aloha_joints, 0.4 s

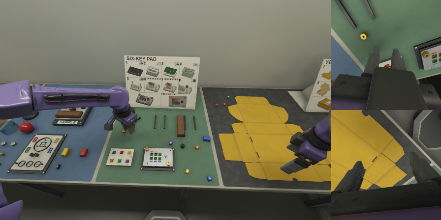R joints 142 113 51 128 28 141 95, 336 -440 153, 0 0 -100, -77 64 0, 94. L joints 119 38 46 104 -51 -73 38, 493 183 82, -1 0 -100, -57 -82 1, 27. Torso joints 744. Base. Camera 129 2 638, 66 1 -75, 2 -100 0
[2.082, 0.655, 0.805, 1.819, -0.887, -1.270, 0.669, 0.29, 2.478, 1.972, 0.891, 2.230, 0.481, 2.454, 1.666, 1.00, 0.744, 0.000, 0.000, 0.000]

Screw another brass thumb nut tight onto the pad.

[2.045, 0.668, 0.736, 1.671, -0.865, -1.228, 0.813, 0.29, 2.477, 1.972, 0.890, 2.230, 0.481, 2.453, 1.666, 1.00, 0.744, 0.000, 0.000, 0.000]
